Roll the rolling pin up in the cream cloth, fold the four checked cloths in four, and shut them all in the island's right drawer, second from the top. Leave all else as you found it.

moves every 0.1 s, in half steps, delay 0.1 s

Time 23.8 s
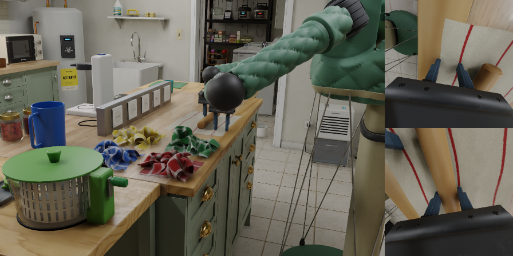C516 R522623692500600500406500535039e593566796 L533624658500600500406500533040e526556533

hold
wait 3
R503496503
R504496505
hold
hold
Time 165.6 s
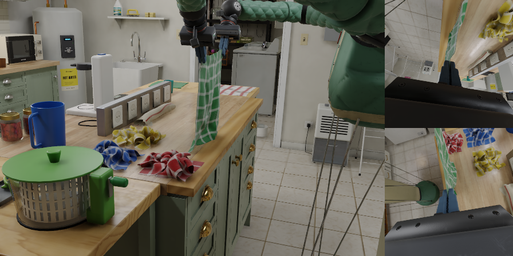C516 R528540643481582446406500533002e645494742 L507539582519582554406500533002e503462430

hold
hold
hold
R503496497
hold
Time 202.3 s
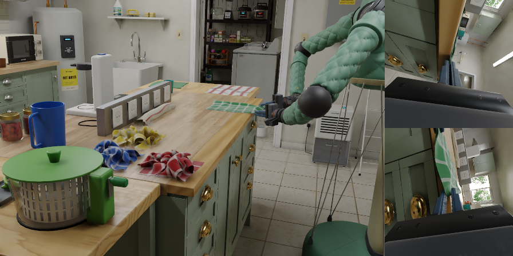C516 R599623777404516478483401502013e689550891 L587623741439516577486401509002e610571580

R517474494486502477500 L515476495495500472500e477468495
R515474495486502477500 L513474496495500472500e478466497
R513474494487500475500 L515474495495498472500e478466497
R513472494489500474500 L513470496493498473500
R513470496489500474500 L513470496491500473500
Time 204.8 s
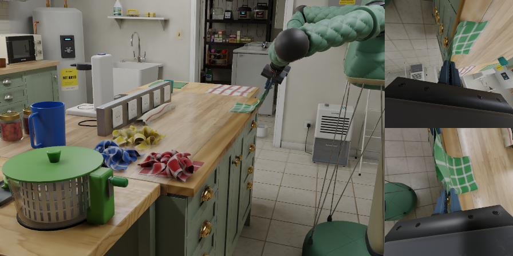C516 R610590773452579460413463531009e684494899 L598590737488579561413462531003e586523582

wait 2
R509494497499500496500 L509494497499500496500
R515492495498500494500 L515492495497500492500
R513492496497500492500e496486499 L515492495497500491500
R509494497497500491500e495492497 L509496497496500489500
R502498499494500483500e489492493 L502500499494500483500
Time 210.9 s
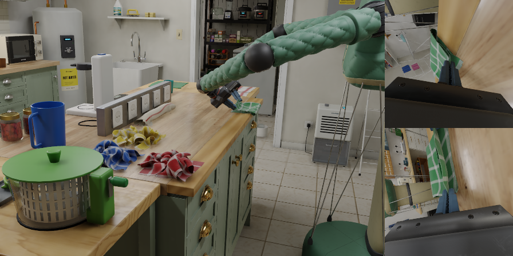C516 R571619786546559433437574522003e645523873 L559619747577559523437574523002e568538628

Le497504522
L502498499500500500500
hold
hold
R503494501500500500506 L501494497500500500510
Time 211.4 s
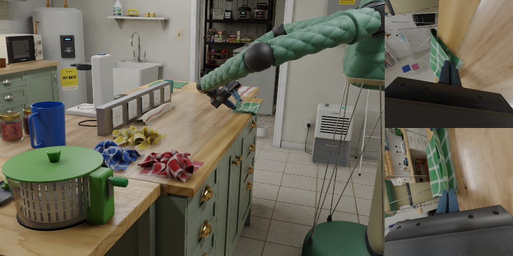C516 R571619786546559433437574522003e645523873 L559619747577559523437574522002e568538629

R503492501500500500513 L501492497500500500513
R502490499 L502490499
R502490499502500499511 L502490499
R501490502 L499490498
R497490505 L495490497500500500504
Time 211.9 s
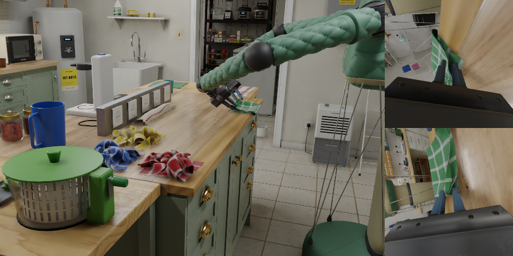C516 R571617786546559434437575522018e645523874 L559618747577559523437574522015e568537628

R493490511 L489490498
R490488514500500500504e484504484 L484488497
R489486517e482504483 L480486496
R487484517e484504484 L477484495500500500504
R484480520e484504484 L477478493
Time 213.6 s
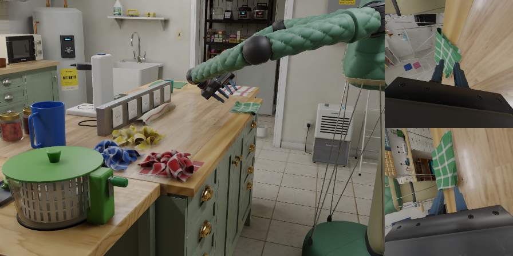C516 R563607796546559434437574523025e645517874 L546607744578559523437574522023e566531629

hold
R526486508510496511497 L514486480497504516497
R550474517522492520500 L527474461495506529500
R560464522528492526500e532434533 L534464450494508538500
R562466521529492524492e531436528 L536466450494508538494
R556468523529492524500e529440524 L531466454493508536500e499476485
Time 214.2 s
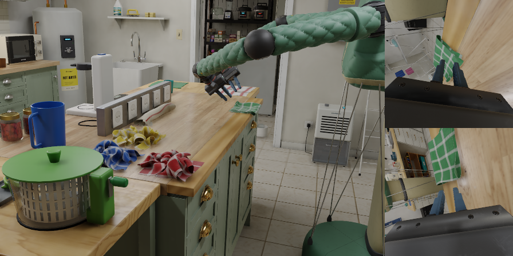C516 R572602800539574445426561529014e654503883 L551603737565574517424561523014e568519616

R555472526529492524497e534442524 L526472453493508536496e507452459
R551472525527492525500e532444519 L526470453493508536500
R553470524527492523500e533442516 L526468453493508536500
R555466524527492523500 L527466455493508534500
R556466523529492522496 L529466454493508534496
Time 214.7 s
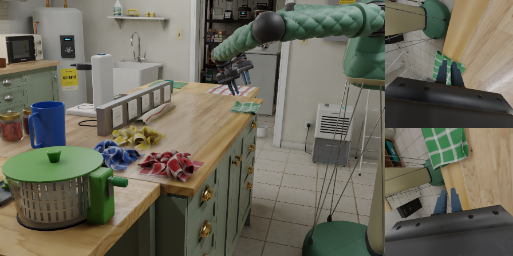C516 R586595806524592469413534536011e667485890 L558595725537592508410534526010e572506602

R556466523529492522500e543480521 L529462454495508535500
R556464523527492525495e551494525 L529464454495508535495
R557466525527492525500 L529464454493508536500
R550468523526492521500e539490516 L526466459493508534500
R530478515517494513500e520502508 L516478473494506521500
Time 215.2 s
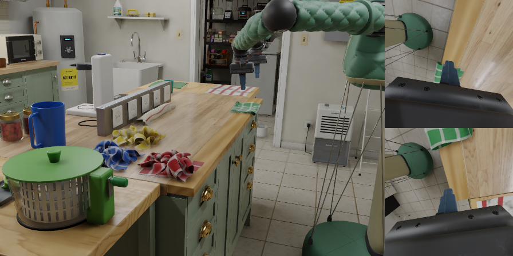C516 R600586813504600495406505535000e682479897 L565586713506600502405505532000e578496590

R512490504 L505492490498502507500
hold
L499500498
hold
hold
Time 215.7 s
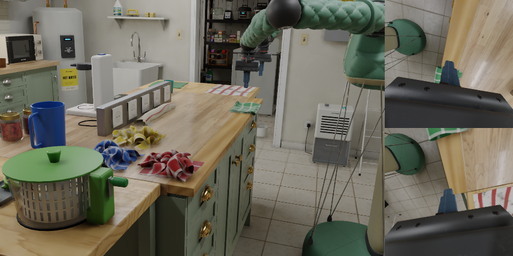C516 R602585814500600500406500533000e684479898 L566585711500600500406500533000e578496589

R508496497 L508494497
R508496499
L504496499
hold
hold
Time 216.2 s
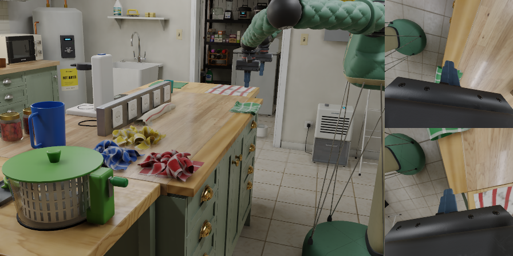C516 R604584814500600500406500533000e684479898 L567584710500600500406500533000e579496589

hold
hold
B500503500
B500507500
B500511500
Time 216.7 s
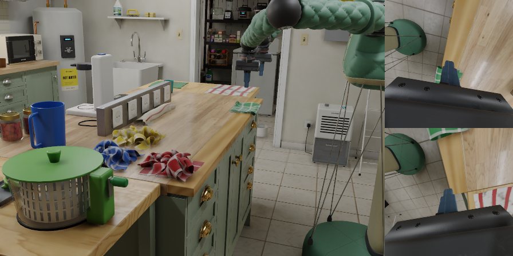C516 R603585814500600499406500533000e684479897 L567584710500600500406500533000e579496588

B501515500
B501519500
B501522499
B501526499
B501529500
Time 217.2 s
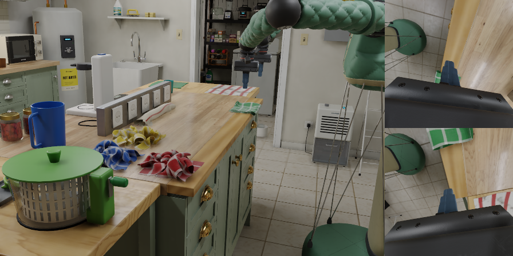C516 R600585806500600500406500533000e681479889 L563584702500600500406500533000e576496580

B501533500
B501535500
B501539500
B501542500
B502545500
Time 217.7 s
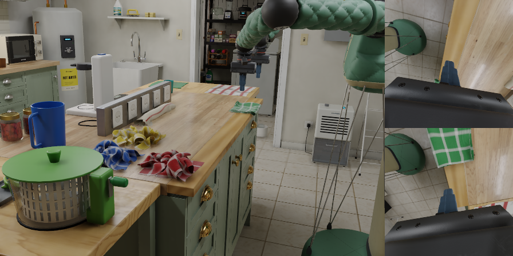C516 R594585788500600499406500533000e674479869 L557584684500600500406500533000e568496560

B502548500
B502551500
B501552500
B502556500
B502557499
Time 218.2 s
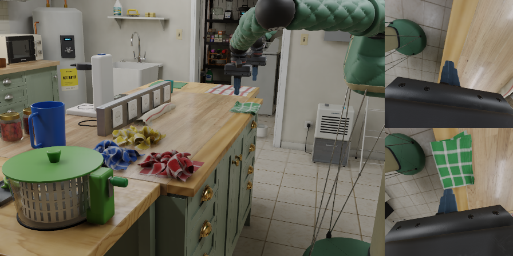C516 R584585763500600499406500534000e664479844 L547584660500600500406500533000e558496535

B502559499
R501498497 B502561500
B502562500
B502563500
B502563499
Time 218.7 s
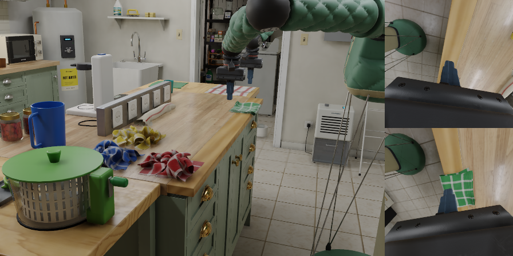C516 R574585736500600500406500534000e655479820 L537584633500600500406500534000e549496511

B502565499
B502566500
B502566500
B502565500
B502566500
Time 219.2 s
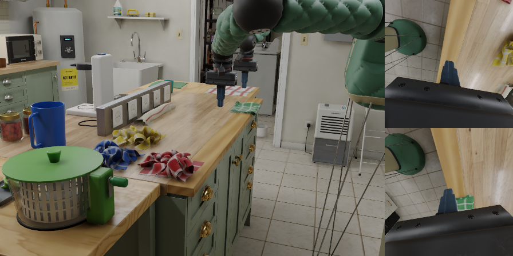C516 R562584704500600500406500534000e643479788 L525584601500600500406500534000e536496479

B503567500
B503565499
B502565499
B502565499
B502562500
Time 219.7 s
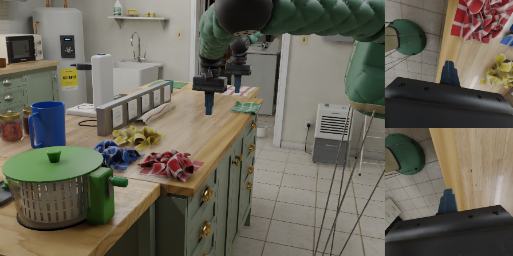C516 R549585669500600500406500534000e629479750 L511584566500600500406500534000e521496442

B502562500
B502560500
B502556500
B502556500
B502554499
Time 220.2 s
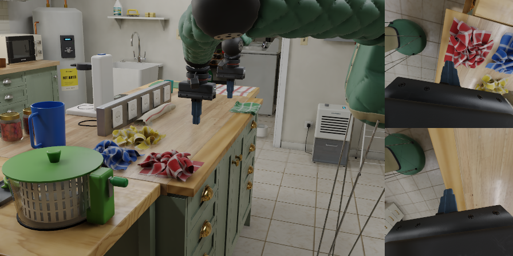C516 R537584640500600500406500534000e618479721 L500584537500600500406500534000e510496412

B502552499
B501549500
B501546500
B501542500
B502541500
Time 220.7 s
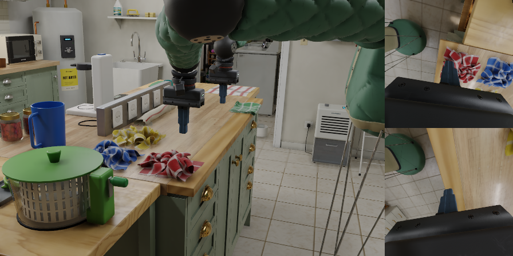C516 R529584618500600500406500534000e611479701 L491584515500600500406500534000e502496393

B502537499
B501534499
B501531500
B501527500
B501523500
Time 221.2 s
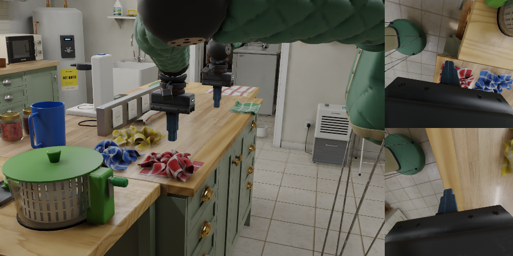C516 R522585600500600500406500534000e604479684 L484584497500600500406500534000e495496376

B500519500
B500516500
B500512500
B501508500
B500504500
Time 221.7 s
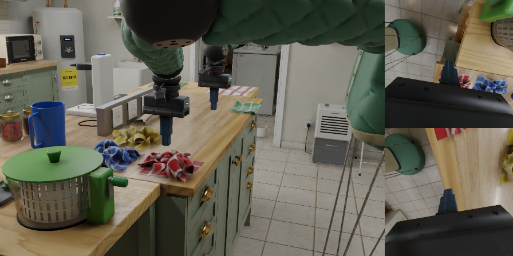C516 R518584591500600500406500534000e600479674 L481584488500600500406500534000e491496366

hold
hold
hold
hold
hold
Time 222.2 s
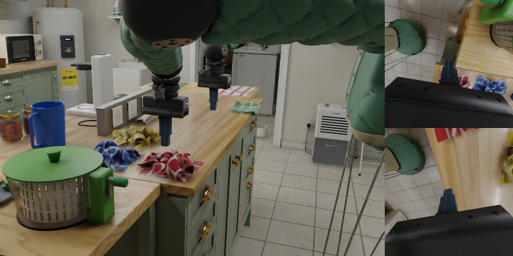C516 R518584590500600500406500534000e600479673 L481584487500600500406500534000e491496365

hold
R491516461 L518518532
R480536426 L532538567
R476548413e392522451 L537548580e453528595
R475546422e402520452 L531546576e462526590
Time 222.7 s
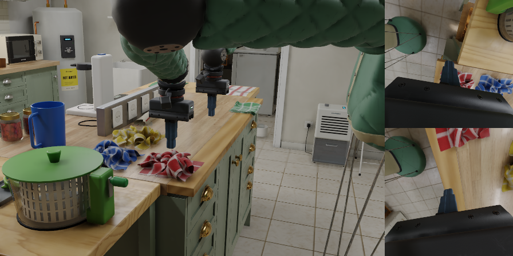C516 R516590581500600500406500534000e592481670 L485590496500600500406500534000e487498373

R478544425 L533544569
R484540431 L532542561
R488538441 L529540551
R490538453 L522538543
R491540463e450530467 L516540535e485530554
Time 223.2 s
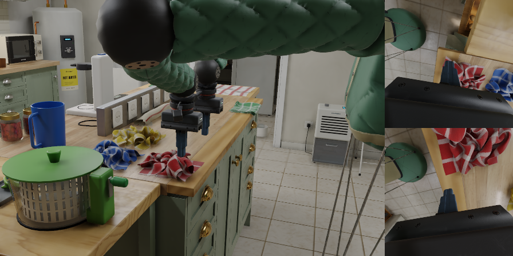C516 R510603562500600500406500534000e568489657 L492603514500600500406500534000e478507395

R493542473 L512540528e489526542
R491542482 L507542521e492526532
R493542487 L505542515
R495540491 L500542511
R494540494 L499538509
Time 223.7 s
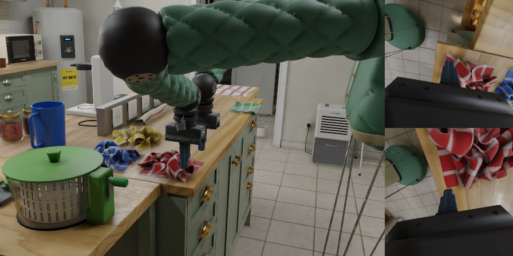C516 R507615557500600500406501534000e561495652 L493615519500600500406500534000e477513403

R492534496 L498534507
R495528498 L496528506
R496522499 L497522503
R496514501 L498516501
R498510501 L498510501
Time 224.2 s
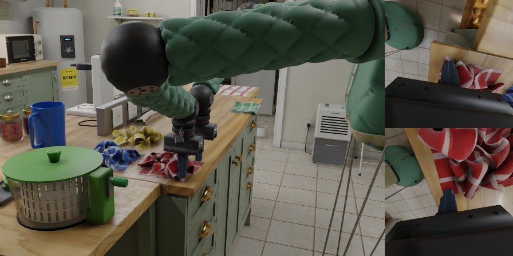C516 R505622557500600500406500534000e559501650 L492622521500600500406500534000e477518405

R500506500 L498504501
R500502500 L500500500
hold
L502498499
hold
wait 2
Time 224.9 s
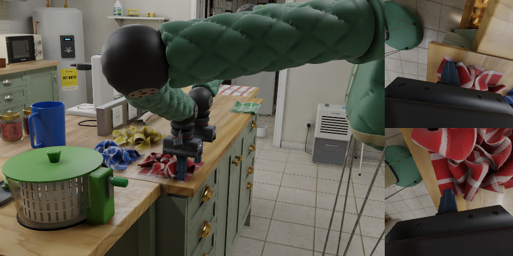C516 R504623557500600500406500534000e559502650 L491623521500600500406500534000e477519405

R500498500 L500498500
R497498499
R499498498 L500498500
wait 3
R504500501 L504500499
R506502500
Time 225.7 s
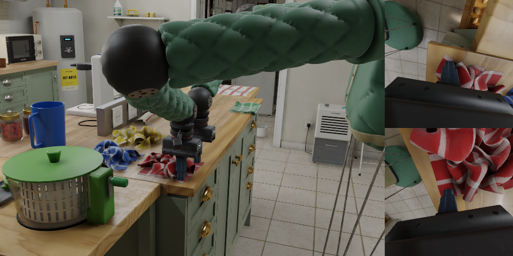C516 R504624557500600500406500534000e559502650 L491624521500600500406500534000e477519406

R506502498e491500493 L504502501
R504502499e491500493 L504502501
Re494504496
R504500501
hold
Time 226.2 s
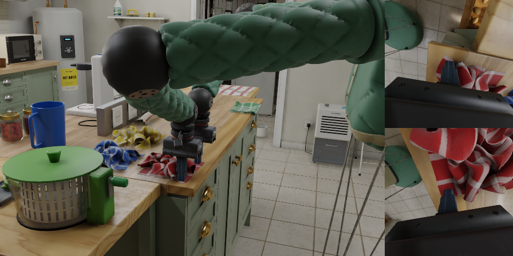C516 R504624557500600500406500534000e558501650 L491624521500600500406500534000e477519406

hold
R515500507 L512500498
R529500515 L522500496
R535500522 L528500496
R536500523 L528500496
R535500522 L528500494e499504509
